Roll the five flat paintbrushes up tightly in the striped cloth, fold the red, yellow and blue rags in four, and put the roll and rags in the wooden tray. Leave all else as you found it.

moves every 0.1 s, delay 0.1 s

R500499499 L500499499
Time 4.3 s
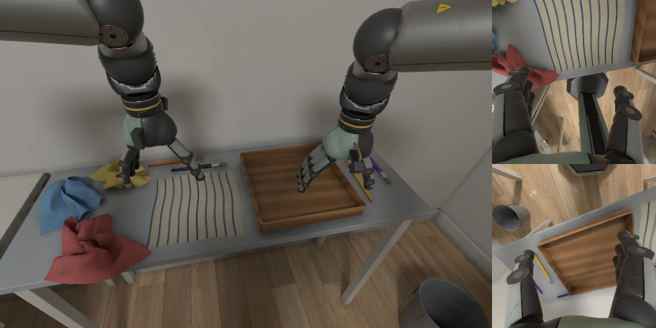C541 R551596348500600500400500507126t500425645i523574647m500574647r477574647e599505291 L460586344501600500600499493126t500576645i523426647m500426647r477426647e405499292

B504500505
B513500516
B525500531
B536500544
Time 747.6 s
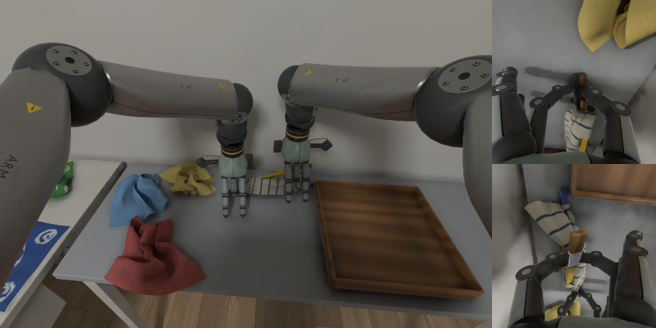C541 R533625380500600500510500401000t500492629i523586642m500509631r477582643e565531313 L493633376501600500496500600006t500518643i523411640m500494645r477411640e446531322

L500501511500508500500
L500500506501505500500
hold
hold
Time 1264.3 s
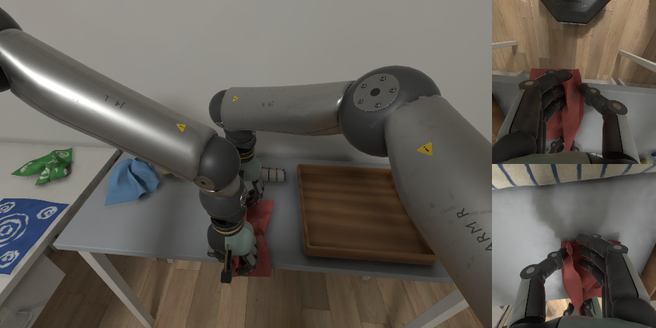C541 R500631366504600497600496492019t500482645i523515646m500518647r477515646e543533311 L497631319504600503400504508018t500518645i523483647m500482646r477485646e432517315

R490500499500500507500t500498500 L490500501501500507500e511494499
R489500499501500508500 L489500501501500507500e511494499
R489499500501501507500 L488498500501499507500e509496499
R489498500501501506500 L489498499500499506500e507497499
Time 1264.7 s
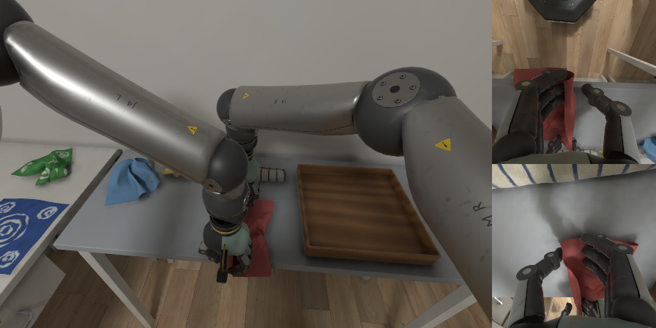C541 R495632366493600497599506492024t500478645i523520646m500520646r477520647e548534313 L492631320494600504400494508024t500521645i523480647m500480647r477480647e437514315

R489498500501500505500 L489499500500500505500
R490499500500500504500 L490500501501500504500
R491499500500500503500 L491499500501500503500
R491497499 L492497499
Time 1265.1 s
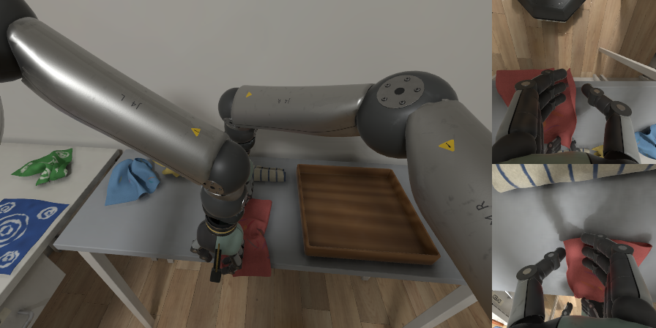C541 R490631367487599497599513492025t500478645i523520646m500520646r477520647e549535313 L487631320487599504401487507024t500521645i523480647m500480647r477480647e438513314

R492494499 L492494499
R494486499 L493487499
R496478499 L495479500
R497471499 L498471499
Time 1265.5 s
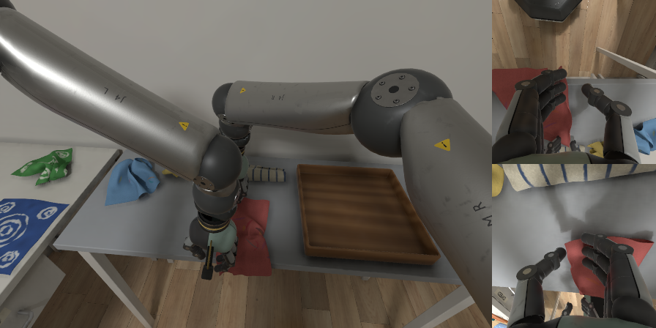C541 R487627367486599498599514492025t500478645i523520646m500520646r477520647e547535312 L483627320487599505401487507024t500521645i523480647m500480647r477480647e435511313

R498467499 L499467499
R500467499 L499467499e492481485
R501471498 L500472499e495484487
R501483498 L501484499e498492493
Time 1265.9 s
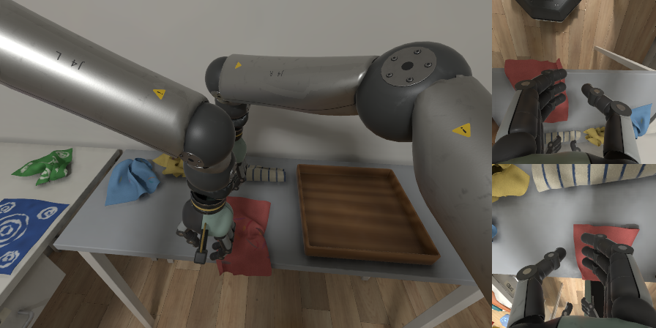C541 R486614367486599498599514492025t500478645i523520646m500520646r477520647e546527310 L482614321487599505401487507024t500521645i523480647m500480647r477480647e430503307

R501494499
L501499500
hold
hold
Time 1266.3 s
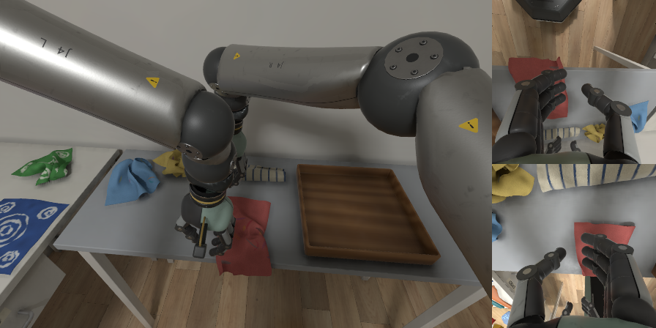C541 R486611367486599498599514492025t500478645i523520646m500520646r477520647e545525309 L483611321487599505401487507024t500521645i523480647m500480647r477480647e430501305

hold
R502499498
L502499499
hold
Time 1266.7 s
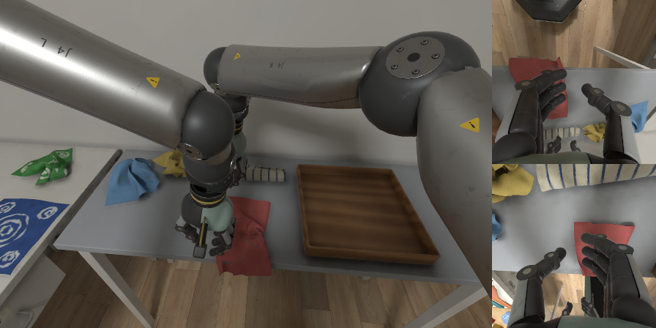C541 R486611367486599498599514492025t500478645i523520646m500520646r477520647e545525309 L483611321487599505401486507024t500521645i523480647m500480647r477480647e430501305

hold
R501499498
hold
B496502500
B486509500
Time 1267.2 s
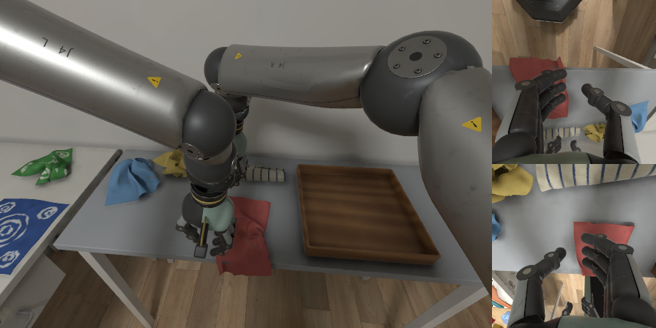C541 R486611367486599498599514492025t500478645i523520646m500520646r477520647e546525309 L483611321487599505401486507024t500521645i523480647m500480647r477480647e430501305

B473518500
B463524500
L496498495 B461525500
B467521500
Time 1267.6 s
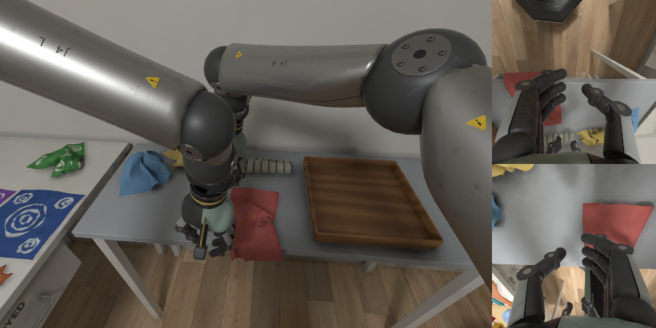C541 R486611366486599498599514492025t500478645i523520646m500520646r477520647e548524311 L483611320487599505401486507024t500521645i523480647m500480647r477480647e431500306

B478514500
hold
hold
hold
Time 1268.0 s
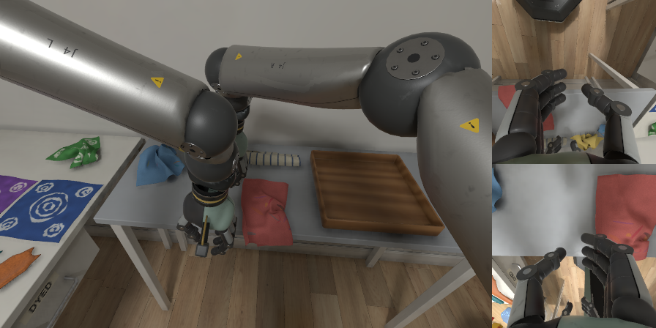C540 R487611368486599498599514492025t500478645i523520646m500520646r477520647e546525311 L484611322487599505401487507024t500521645i523480647m500480647r477480647e431501306

hold
hold
hold
hold
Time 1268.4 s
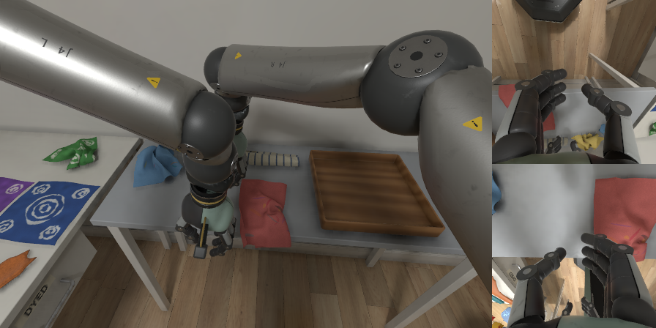C541 R486611367486599498599514492025t500478645i523520646m500520646r477520647e546525310 L483611320487599505401486507024t500521645i523480647m500480647r477480647e430501305

hold
hold
hold
R502499498500502500500t500498500i500503500m500503500r500503500 L499499499500502500500
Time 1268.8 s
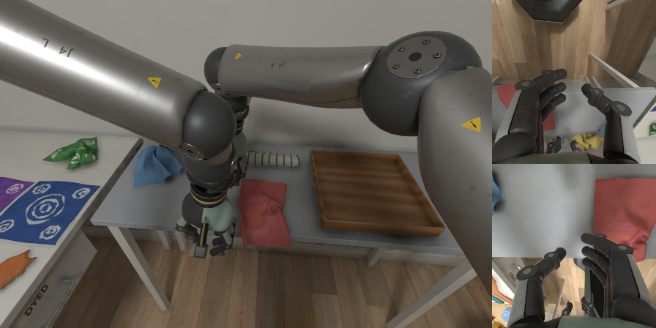C541 R486611367486599498599514492025t500478645i523520646m500520646r477520647e546525309 L483611321487599505401486507024t500521645i523480647m500480647r477480647e430501305

R503499498500504500500t500494500i500506500m500506500r500506500 L497499501501504500500
R505501498500507499500t500491500i500509500m500509500r500509500 L495500503501506500500
R508502497499511499500t500489500i500511500m500511500r500511500 L493500505501509501500
R510502497499514499500t500488500i500512500m500511500r500512500 L491500507502512501500
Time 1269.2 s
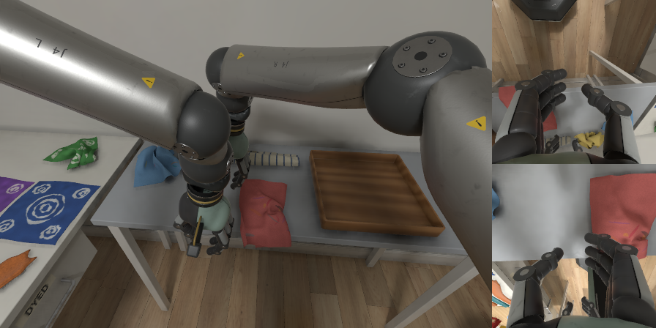C541 R488612367487599499598513484037t500472645i523526647m500527647r477527647e547525310 L481612322487599506402486514024t500521645i523480647m500480647r477480647e429501304

R512502497499516499500t500488500i500512500m500511500r500512500 L489500508502514501500
R511502496499516499500t500487500i500512500m500512500r500512500 L488500508502515501500
R511503496499516498500t500487500i500512500m500512500r500512500 L488500508502515501500
R510503497499516498500t500487500i500512500m500512500r500511500 L489500508502515501500
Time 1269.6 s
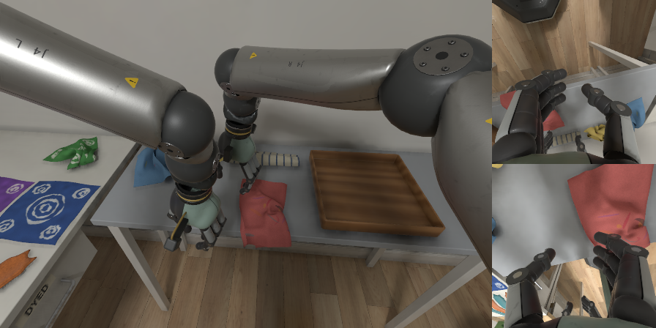C541 R492613366488599500591511461065t500459645i523541647m500541647r477541647e552526311 L476612326488599512407484534024t500521645i523480647m500480647r477480647e425500303

R511503497499517498500t500487500i500512500m500512500r500511500 L489500508502515501500
R512502497499517499500t500488500i500511500m500512500r500511500 L488500508501514501500
R512502496499516499500t500488500i500511500m500511500r500512500 L488501508501514501500e482510501
R511503497499516499500t500488500i500511500m500510500r500511500 L489501508502515501500e481512501
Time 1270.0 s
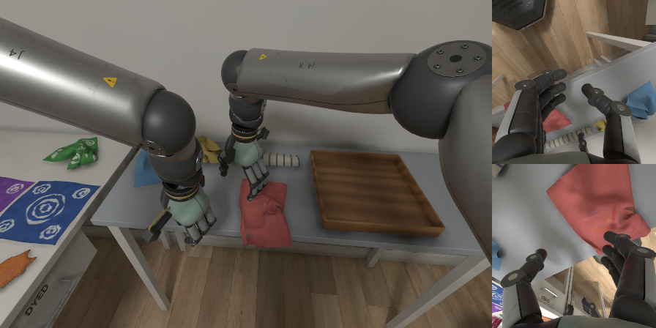C541 R497615365491600501579508439093t500444646i523555647m500555647r477555647e556527312 L471612330490598517417482553024t500521645i523480647m500480647r477480647e419501301

R510503497499516498500t500492499r500507499e504499500 L489501508502515501500e483508498
R511503497499516498500t500494499e504497499 L488500508502514501500e481510499
R511502497499517499500t500497499 L488499508502514501500e478515500
R511503497499516499500r500501500e505500500 L489500508502515501500
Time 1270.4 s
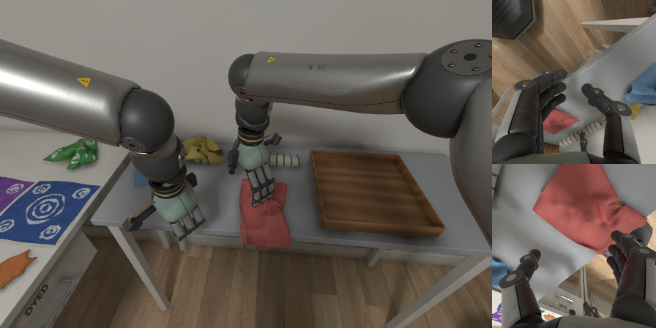C541 R502616365493600501562505422110t500436645i523564647m500563647r477563647e559527312 L465613334493597521431480570024t500521645i523480647m500480647r477480647e410505301

R511503497499516498500t500499500e503498499 L489501509502515501500
R512502497499516498500e503500500 L489500508502514501500e480513496
R511502497499517499500 L489500508502514501500e476519497
R511502497499516499500 L489500508502514501500
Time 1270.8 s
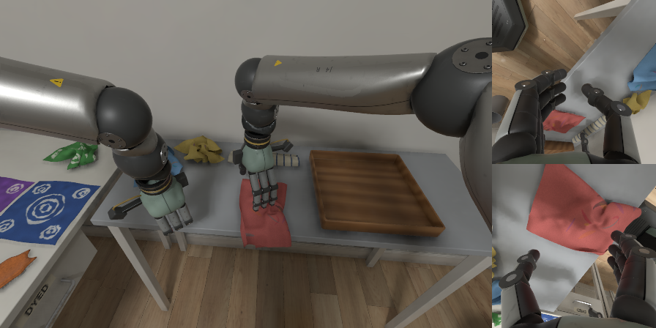C541 R506618364496600501541503409111t500434645i523564647m500563647r477564647e562527312 L460613338496597525448477582024t500521645i523480647m500480647r477480647e401510299

R511503497499516498500e503501500 L488500508502515501500
R512503497499516498500e502498499 L489500508502515501500
R511503497499516499500e502500500 L489500508502515500500e480515492
R510503497499516499500e503503501 L489500508502514500500e479520493
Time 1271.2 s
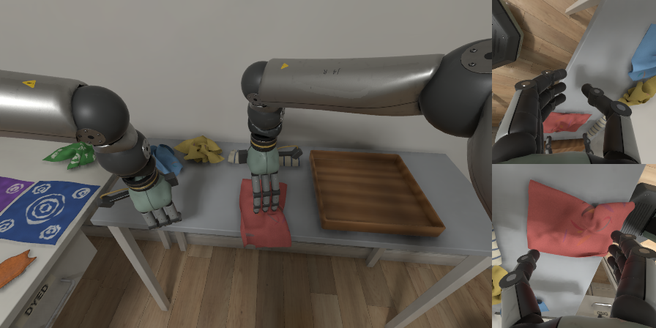C541 R511619363498600500517501401112t500434645i523564647m500563647r477564647e565527312 L455614342501596528468474591024t500521645i523480647m500480647r477480647e393516295

R510505497499516498500e501502501 L489500509502514501500e482518493
R509509497499513499500e500502501 L489501509502515501500
R508515498500510499500e501506502 L489500508502515501500e485515491
R505520498500505500500 L490500507502513501500e486517493
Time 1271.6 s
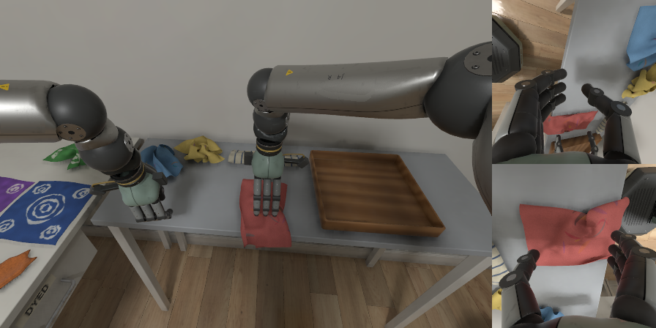C541 R515623363500600499496499400112t500434645i523564647m500563647r477564647e566528312 L449615347507595529489471595024t500521645i523480647m500480647r477480647e384523291

R503522498 L491500506502511501500e489514494
R501516499500500500500 L495500504501507500500
R501510499 L497499502501505500500
R501504499
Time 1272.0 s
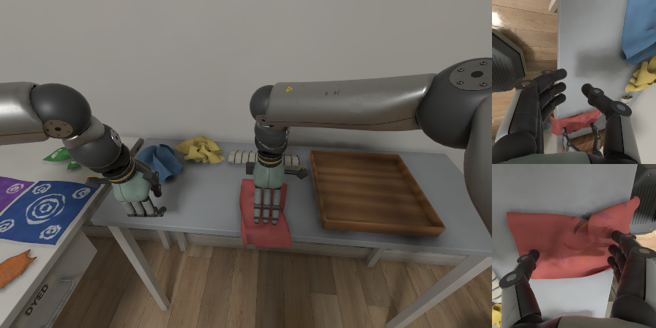C541 R515631362500600499492499400112t500434645i523564647m500563647r477564647e567532313 L446615349511595530503470595024t500521645i523480647m500480647r477480647e379528288

hold
hold
L501499500
R501500499
L501499499
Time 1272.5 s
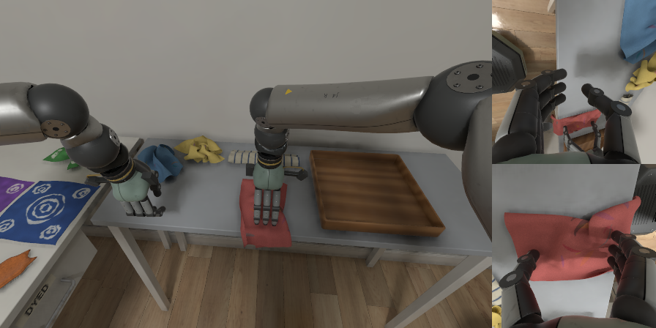C541 R515632363500600499493499400112t500434645i523564647m500563647r477564647e567533314 L445615350511595530504469595024t500521645i523480647m500480647r477480647e379529287

R501501499
R500501499
R500501498
R501501498
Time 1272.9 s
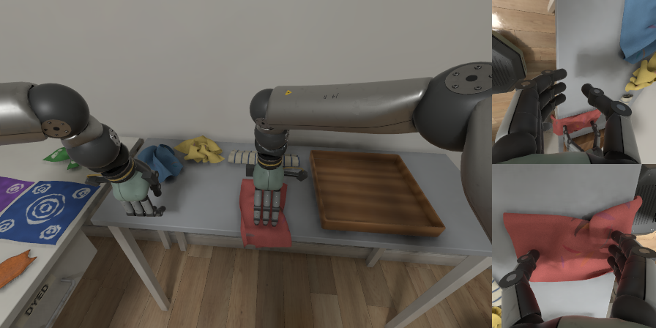C541 R515633363500600499493499400112t500434645i523564647m500563647r477564647e567533314 L445615350511595530504469595024t500521645i523480647m500480647r477480647e379529288

R501501499
R501501499
R501501499
R501501499
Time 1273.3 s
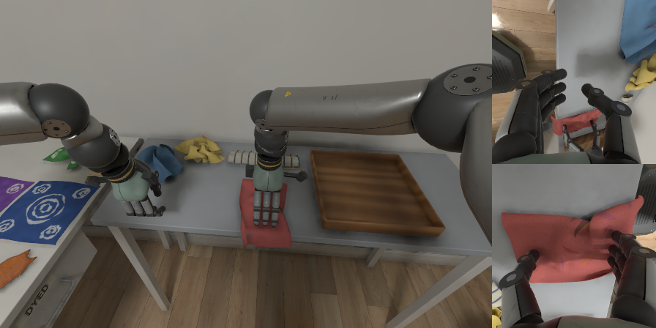C541 R515633363500600499493499400112t500434645i523564647m500563647r477564647e567534314 L445615350511595530504469595024t500521645i523480647m500480647r477480647e379529288

hold
hold
hold
R501500499500499500500
R500500499500497500500
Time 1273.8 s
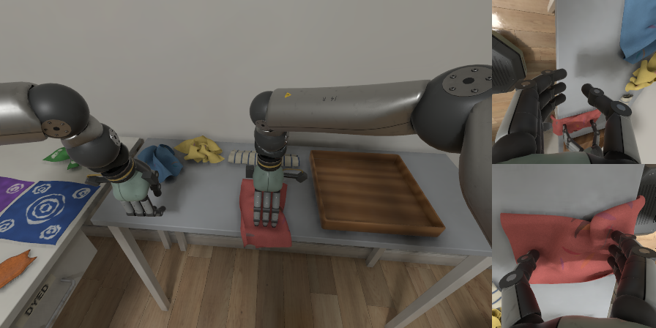C541 R515634363500600499493499400112t500434645i523564647m500563647r477564647e567534314 L445615350511595530504469595024t500521645i523480647m500480647r477480647e379529288

R499501500500493500500
R499501501500488500500
R499501501500485500500
R499501501500485500500
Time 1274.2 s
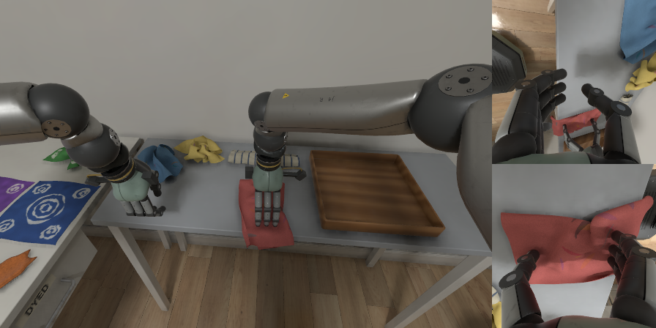C541 R515634363500600499503499400112t500434645i523564647m500563647r477564647e565534314 L445615350511595530504469595024t500521645i523480647m500480647r477480647e379529288

R499500501500485500500m500501500
R498501500500485501500t500501500
R498501500500485500500
R499500500499485500500
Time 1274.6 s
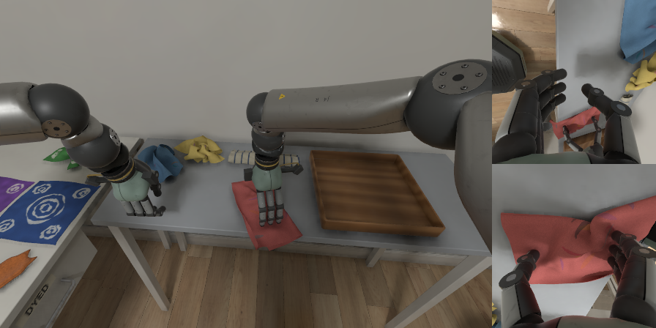C541 R514634364500600500525500403113t500434645i523564647m500564647r477564647e564532314 L445615350511595530504469595024t500521645i523480647m500480647r477480647e379529288

R498501499499485500500i500499500
R498501499500485500500
R499500497500485500500
R499500497500485500500
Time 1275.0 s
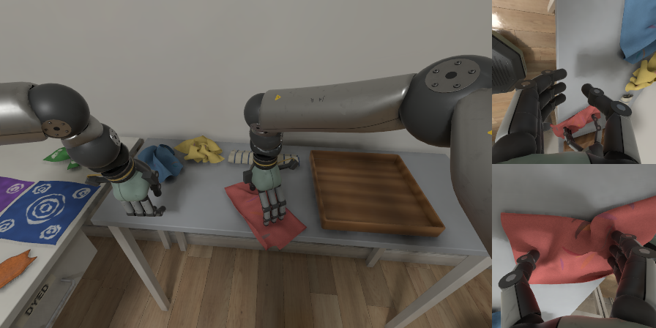C541 R513634365500600500546499411113t500434645i523564647m500564647r477564647e561531313 L445615350511595530504469595024t500521645i523480647m500480647r477480647e379529288

R498501497500484500500
R498501496500485500500
R498501495500485500500t500501501
R498501495500485500500
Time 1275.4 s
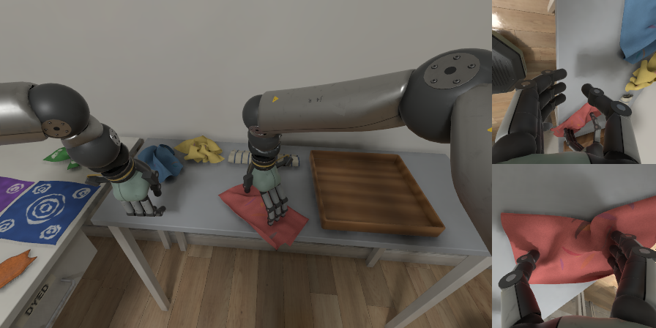C541 R512634364500600500565500424113t500434645i523564647m500564647r477564647e560529313 L445615350511595530504469595024t500521645i523480647m500480647r477480647e379529288

R498500494500485500500r500499500
R498501494499485500500
R498501493499485500500
R498501492500485500500
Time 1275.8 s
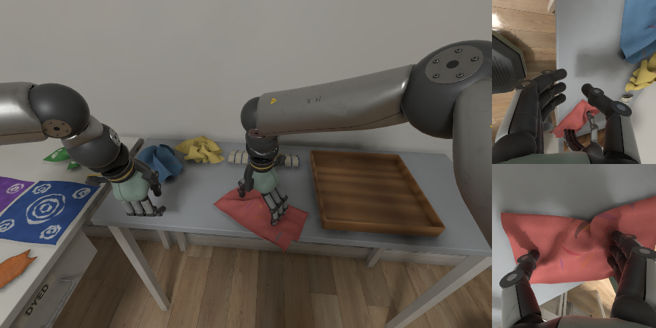C541 R511634362500600500580500440113t500434645i523564647m500564647r477564647e559527312 L445615350511595530504469595024t500521645i523480647m500480647r477480647e379529288

R498501491500484500500
R498501491500484500500
R498501491500485499500t500502500
R498500490500485499500r500501500
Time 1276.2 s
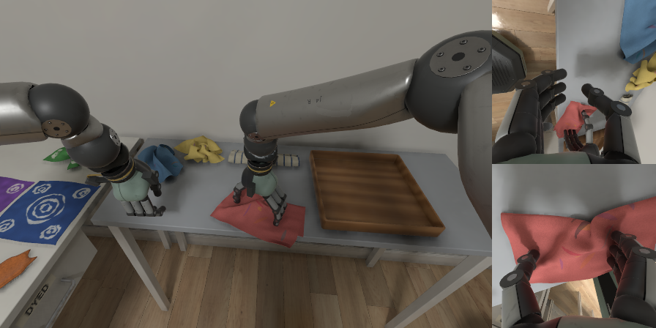C541 R509634359500600500592500460113t500434645i523564647m500564647r477563647e559525311 L445615350511595530504469595024t500521645i523480647m500480647r477480647e379529288

R498501489499485500500
R498501490499485500500
R498500489500485500500
R497500489500485500500
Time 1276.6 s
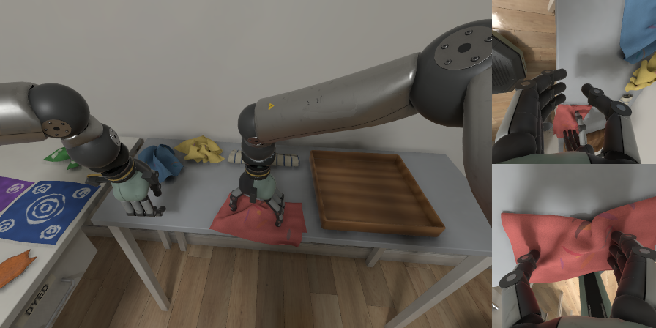C541 R508634355500600500598500481112t500435645i523564647m500564647r477564647e559522310 L445615350511595530504469595024t500521645i523480647m500480647r477480647e379529288

R498501491500487500500
R499500493500491500500
R500500495500495500500
R500501497t500500501
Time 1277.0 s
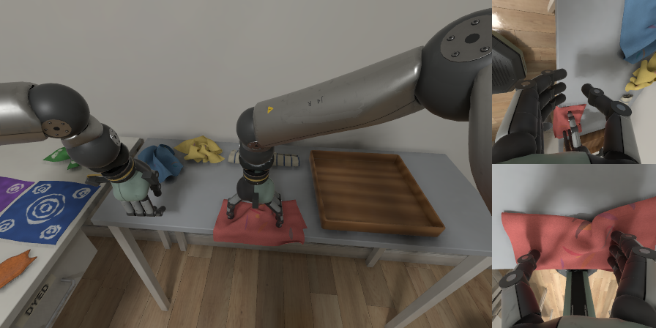C541 R507634352500600500600500499112t500435645i523564647m500564647r477564647e558520309 L445615350511595530504469595024t500521645i523480647m500480647r477480647e379529288

hold
hold
hold
Rt500500499
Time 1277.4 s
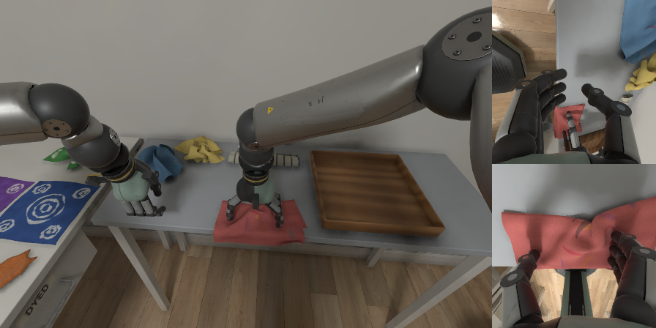C541 R507634352500600501600500501112t500435646i523564647m500564647r477564647e558520309 L445615350511595530504469595024t500521645i523480647m500480647r477480647e379529288

R501501498500500499500
Rt500499499
hold
R501500499
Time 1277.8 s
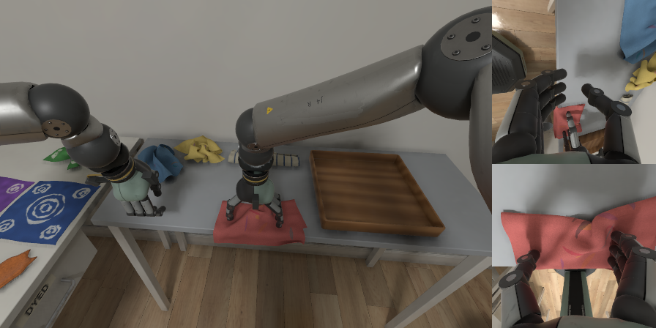C541 R507634352501600501600499501112t500435645i523564647m500564647r477564647e558520309 L445615350511595530504469595024t500521645i523480647m500480647r477480647e379529288

Rr500499500
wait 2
Rt500500501
hold
R500501498500502500500
R500501498500503500500
R501500497500504500500
R501501497500504499500
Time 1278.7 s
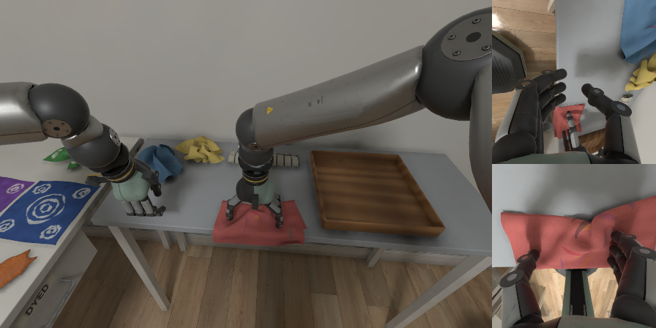C541 R507634351500600500600500499113t500434645i523564647m500564647r477564646e558520309 L445615350511595530504469595024t500521645i523480647m500480647r477480647e379529288

R501501498500504499500t500501500
R500501498500503500500
hold
R501500499
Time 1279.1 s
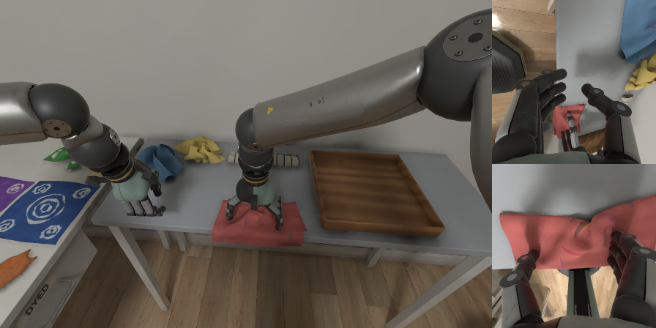C541 R507634351500600500600500494113t500434645i523564647m500564647r477564646e559520310 L445615350511595530504469595024t500521645i523480647m500480647r477480647e379529288

Rt500501500
hold
Rr500500501
R501498499
R501494499
R501487499
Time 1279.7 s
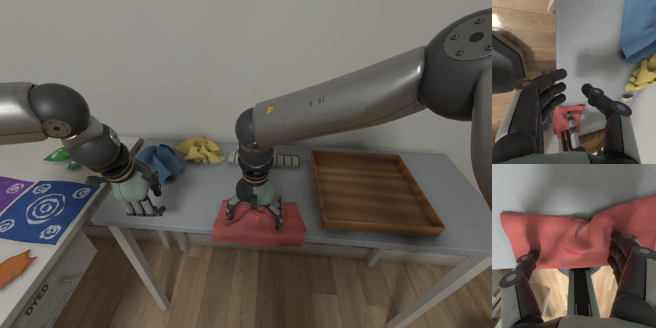C541 R507634351500600500600500494113t500434645i523564647m500564647r477564647e559520309 L445615350511595530504469595024t500521645i523480647m500480647r477480647e379529288

R501481499r500500499
R501479499
R500481499
R500486499
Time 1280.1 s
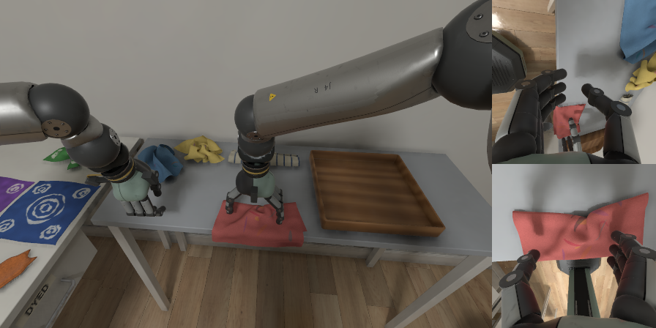C541 R507626351501600500600499494112t500435645i523564647m500564647r477564647e560516308 L445615350511595530504469595024t500521645i523480647m500480647r477480647e379529288

R501491499
hold
hold
hold
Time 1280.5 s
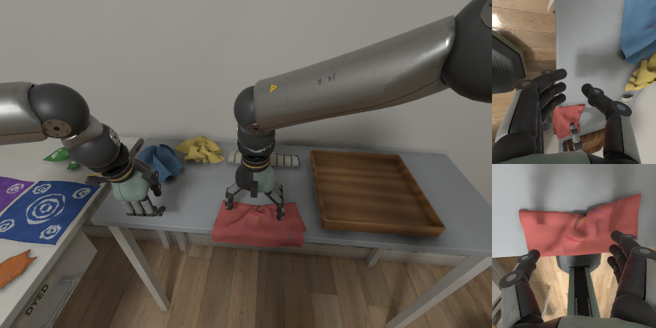C541 R507623351501600500600499494112t500435645i523564647m500564647r477564646e560514306 L445615350511595530504469595024t500521645i523480647m500480647r477480647e379529288

hold
hold
R500500500
hold
R501499499
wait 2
R502499498500502500500t500502500i500499500m500499500r500497500 L502499498t500502500i500498500m500498500r500498500
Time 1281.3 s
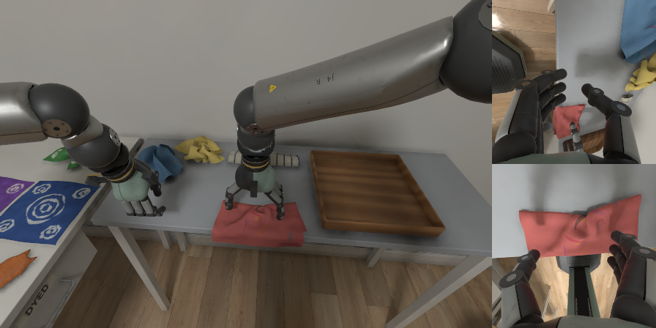C541 R507623351501600500600499494112t500435645i523564647m500564647r477564646e560514306 L445615350511595530504469595024t500521645i523480647m500480647r477480647e379529288

R503499498501504501500t500505500i500495500m500495500r500494500 L504500497501500500500t500506500i500494500m500495500r500494500
R505498497502507501500t500509500i500492500m500492500r500491500 L506502496502500500500t500509500i500491500m500492500r500491500
R507497496503510502500t500510500i500490500m500490500r500489500 L509503495503500500500t500511500i500489500m500489500r500489500
R509496495503513502500t500509500i500489500m500489500r500494500 L511503494503500500500t500512500i500489500m500488500r500489500
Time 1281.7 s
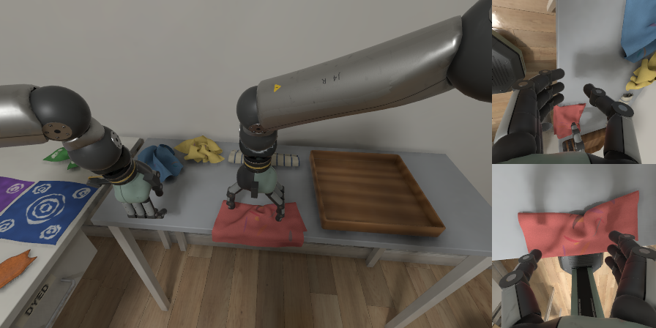C541 R508623350500600502599500487103t500439645i523559647m500560647r477558646e562514306 L447615349511594532504468595032t500526645i523475647m500475647r477475647e379529288

R510496495503515503500i500496500m500496500r500494500 L512504494504499500500t500512500i500489499m500488500r500489500
R510496495503516503500t500506500i500496500m500496500r500495501 L513505494504499500500t500513500i500488499m500488500r500488500
R510497495504516503500t500496500i500499500m500499500r500498500 L513504493504500500500t500513500i500488500m500489500r500488500
R511497495504515502500t500501501i500495500m500496500r500496500 L512504493504500499500t500511500i500490500m500491500r500490500
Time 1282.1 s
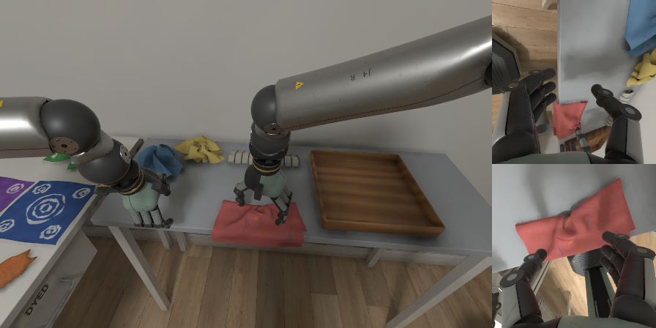C541 R511621349497600506594505466087t500447645i523551647m500551647r477550646e571513306 L451617347510592537503463593060t500539645i523462647m500461647r477462647e381529291

R511496494503515502500t500499500i500498500m500498500r500499500 L512504493504500499500t500507500
R510495495503516503500t500505500m500498500 L512504493504500500500
R510496495504516503500t500505500i500499500r500498500 L513504494505499500500
R511497495504516502500t500510500i500495500m500496500r500495500 L513504494505499500500m500499500e511497511
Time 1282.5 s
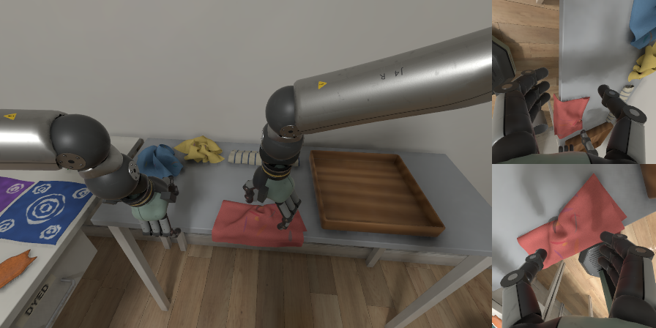C541 R516620347495599512583511446085t500447645i523548647m500549647r477548647e578513305 L456619345511590542503457590078t500549645i523452647m500453647r477452647e383529293

R510497494503515502500t500502500i500500499m500499500r500501500 L513504494504500500500e512497511
R509497494503515503500i500501500r500502500 L513504495504500499500e513498511
R510497495504515503500 L513504495504500499500e514501512
R510497495504516503500 L513503495505500500500e515500513
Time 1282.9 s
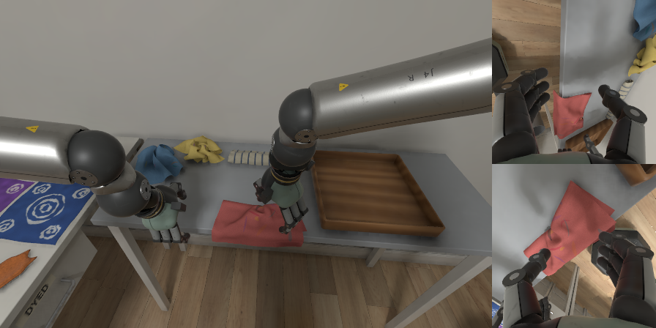C541 R520619346495598519568517428078t500452645i523547646m500547647r477547647e584513303 L462622343511587548502451587079t500549645i523452647m500452647r477452647e388528298

R509498494503516502500 L513503496505499500500e517499514
R508500494503515503500 L513503496504499500500
R509501494505515503500e507500498 L513503496504500500500
R509503493508513504500e509500497 L514503496505500499500
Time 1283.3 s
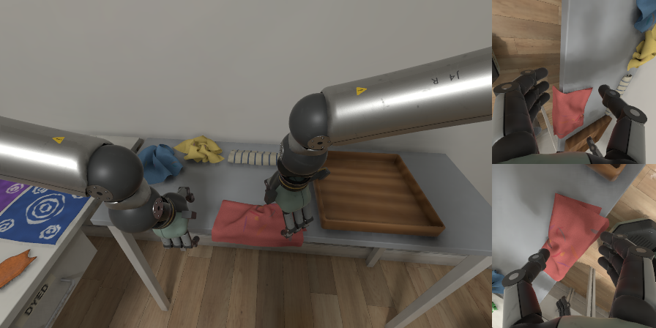C541 R523618344496597525548524415079t500451645i523548647m500547647r477548647e589513302 L467623342511584554501446584079t500549645i523452647m500452647r477452647e395527304

R509504492510511505500 L513504496505500499500
R509506491511510505500 L513504496504500500500
R508507491511510505500 L513503496504499500500
R507509492511510506500 L513503496505499500500
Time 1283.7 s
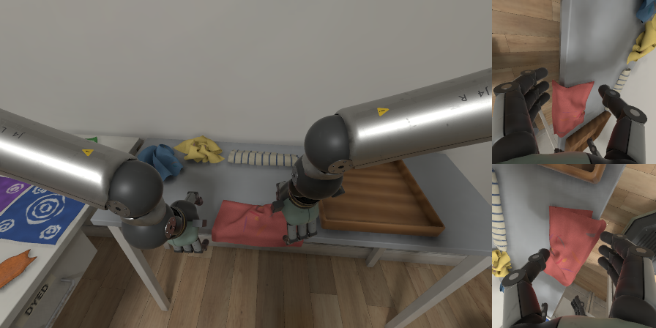C541 R527620341495592539530538413079t500451645i523548647m500547647r477548647e593514300 L473625341511580559501440580079t500549645i523452647m500452647r477452647e404528310

R507509492511511506500 L513503496505500500500
R507509491511511505500 L513503496504500500500
R506509491512510505500 L513504496504499500500
R506509491512510505500 L512504496505499500500
